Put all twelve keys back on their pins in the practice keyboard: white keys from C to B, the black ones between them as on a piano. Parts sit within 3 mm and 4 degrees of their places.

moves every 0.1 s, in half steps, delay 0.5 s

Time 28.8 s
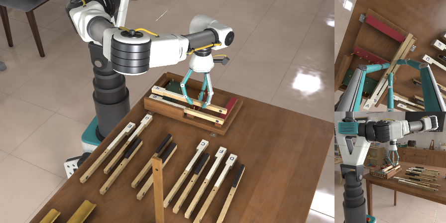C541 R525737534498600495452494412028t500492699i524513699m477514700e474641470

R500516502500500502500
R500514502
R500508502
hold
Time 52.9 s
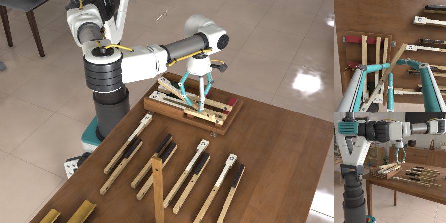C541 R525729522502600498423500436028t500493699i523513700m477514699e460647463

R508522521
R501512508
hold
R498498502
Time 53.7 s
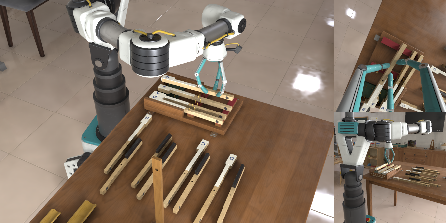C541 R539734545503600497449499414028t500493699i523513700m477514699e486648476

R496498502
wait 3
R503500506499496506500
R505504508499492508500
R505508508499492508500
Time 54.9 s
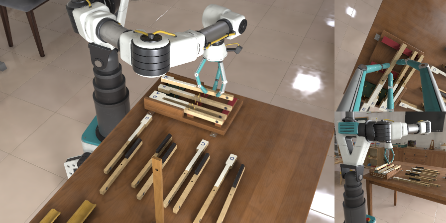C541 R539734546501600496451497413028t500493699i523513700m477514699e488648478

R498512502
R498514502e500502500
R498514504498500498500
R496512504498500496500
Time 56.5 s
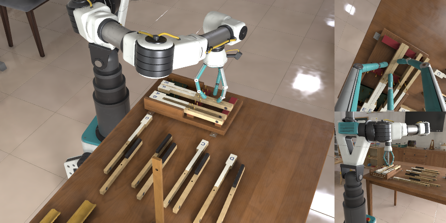C541 R539740546501600495452496412040t500484697i528515700m473516699e489650478

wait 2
R498496500
R496492496
R495472494
R495454490500504498500
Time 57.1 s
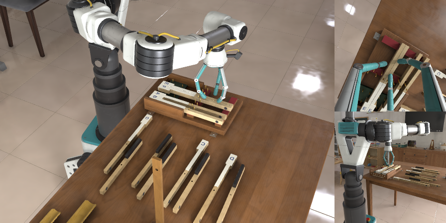C541 R539740546501600495452496412041t500482700i527515700m473516699e489650478

R495448468500514498500
R492456442500526498500
R490472415502536500500
R488486403502542500500
R488494397502546500500
R488498395500546498500e422506462
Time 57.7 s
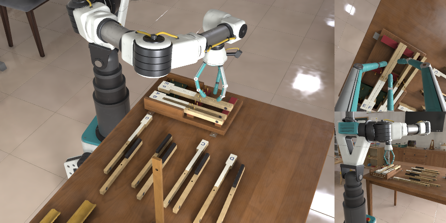C541 R539737545501600495452497412041t500482700i527515700m473516699e487648477

R488498395500546498500e422504466
R488498395500546498500
R490496397502546500500
R488498397502544500500
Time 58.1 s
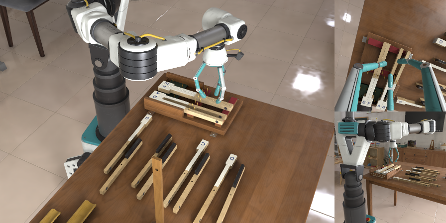C541 R537731530501600496434498425041t500482700i527515700m473516699e473648468

R488498397500544500500
R488498395500544500500
R488496397500546498500
R488496395500546498500e455506490
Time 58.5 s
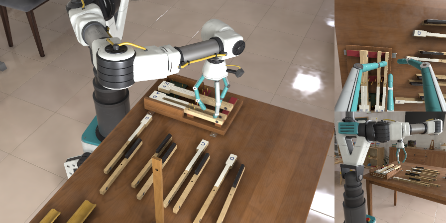C541 R536731511501600497416499446041t500482700i527515700m473516699e460649463

R488496395500546498500e457500492
R490496395500546500500
R488498397500544500500
R488498397500544500500
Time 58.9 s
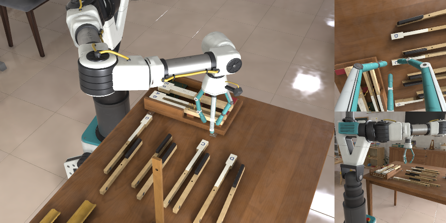C541 R534731493500600498405500470041t500482700i527515700m473516699e450651460

R488498397500544500500
R488498397500546500500
R488506397500546500500
R488518401500544500500
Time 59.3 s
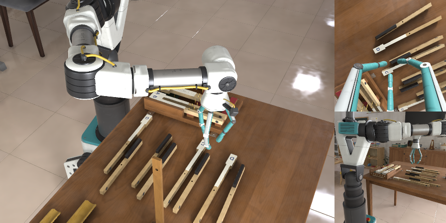C541 R532731474500600499400500498041t500482700i527515700m473516699e444651459

R490538415500538500500
R491554433498530500500
R494558460498518500500
R496552482
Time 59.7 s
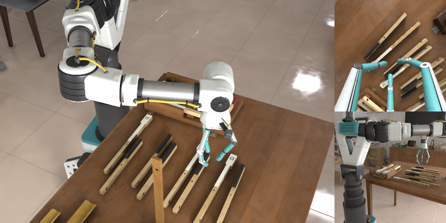C541 R530732456500600500403500525041t500482700i527515700m473516699e441653458

R498532498
R498514502
hold
hold
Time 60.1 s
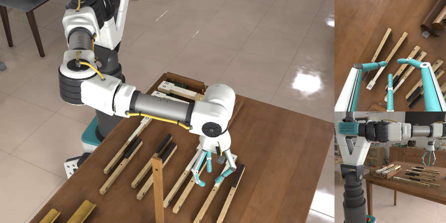C541 R529737442500600500410499544041t500482700i527515700m473516699e442655458

R498506502500500498500
R496514502500502498500e502502500
R496524502
R498526502
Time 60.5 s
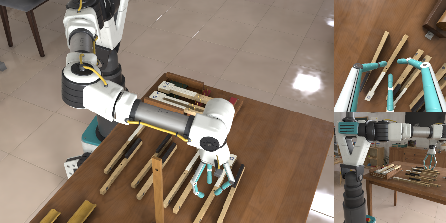C541 R529745439499600500412500547041t500482700i527515700m473516699e442657458

R500524504
R500520502
R498514502
R498510502
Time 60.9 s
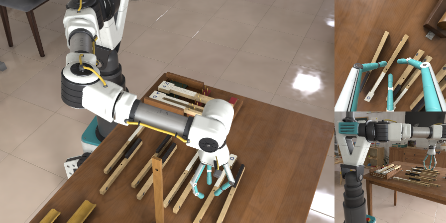C541 R529747439500600500412500547041t500482700i527515700m473516699e442657458

hold
hold
hold
hold
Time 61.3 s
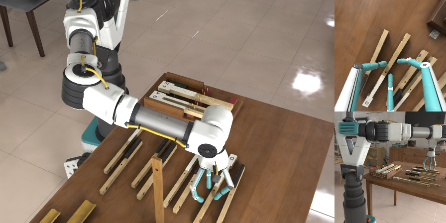C541 R529751439500600500412500548041t500482700i527515700m473516699e443658458

Rt500511500i496498500m504497500
hold
hold
Rt500505499i498499499
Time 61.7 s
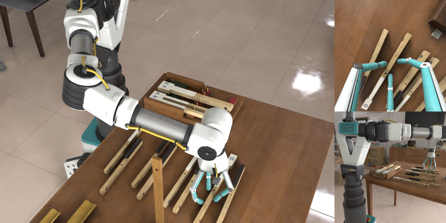C541 R529752439500600500412500548041t500482700i527515700m473516699e443659458

Rt500507498i497497499m502498500
Rt500508498i496496499m503498500
Rt500508498i495495499m504496500
Rt500508498i495493500m504495500
Rt500508497i495491499m504493499
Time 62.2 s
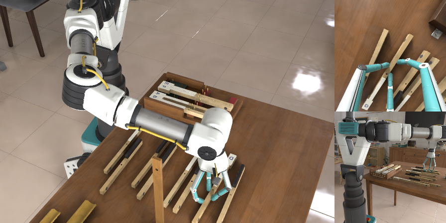C541 R529752439500600500412500548030t500493700i524515699m476515700e443659458

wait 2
R498474504
R498450504
R499418514500496500500
R501402528500490500500
R504404560500478500500
R505418586500466500500
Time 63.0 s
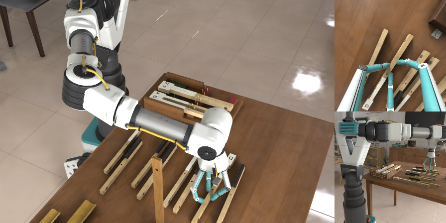C541 R529752439500600500412500548027t500493700i523514700m477514700e443659458

R507444608500458500500e496482500
R506466618500456500500e506486501
R506484622500454502500e516490502
R508490624500454502500e518496502
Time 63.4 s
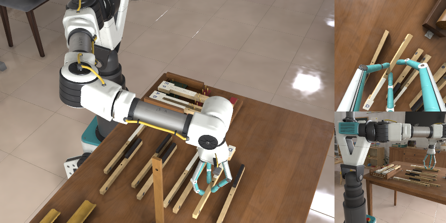C541 R529739442501600500411501545027t500493700i523513700m477514700e440655458

R506496624502454500500e524494504
R508498624502454500500e526498503
R508496622502454500500e533498505
R508496622502452500500e539498506
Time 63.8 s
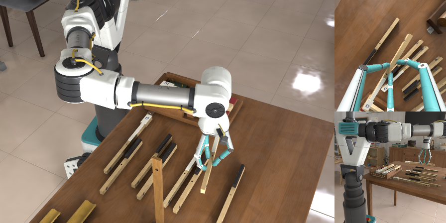C541 R530731457501600499403501525027t500493700i523513700m477514700e440652458

R508498622502454500500e547496509
R506498622500454500500e551496511
R506498622500454500500e558494514
R508498622500452500500e560494516
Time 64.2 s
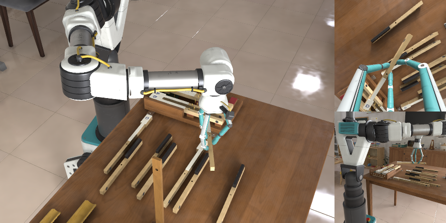C541 R531730481501600500400501494027t500493700i523513700m477514700e445651459

R508496622502454500500e566492522
R506496622502454500500
R506496622500454500500
R508498622500454500500
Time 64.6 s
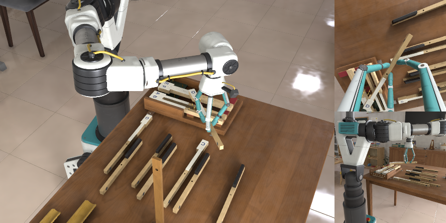C541 R532730502501600500406501467027t500493700i523513700m477514700e455649461

R508498622500454498500
R508498620502454498500e579492546
R505500612502458498500e573492547
R505506596500464500500e564500542
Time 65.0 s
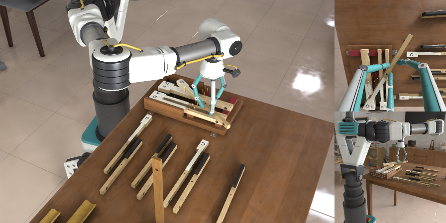C541 R534730522501600500419501442027t500493700i523513700m477514700e468648466

R503518572500474500500e547514529
R503526546500482500500e532518521
R500522522e511514505
hold
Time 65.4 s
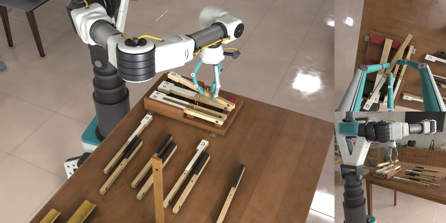C541 R535730543502600500438501422027t500493700i523513700m477514700e483646474

R498502504502500500500
hold
hold
R500500502498498500500
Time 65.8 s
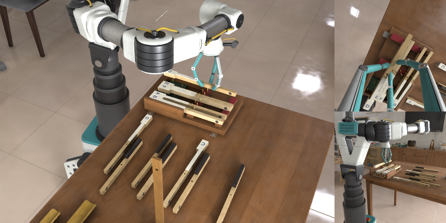C541 R536733555501600500451501413027t500493700i523513700m477514700e490648480

R500504502496498500500
R502508502
R500510504496500500500
R500510502
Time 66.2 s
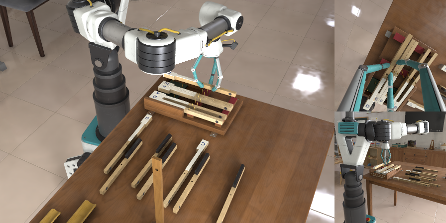C541 R536735555501600501452502413027t500493700i523513700m477514700e490648479

R498510502
R498510502
R498512502
R498514502
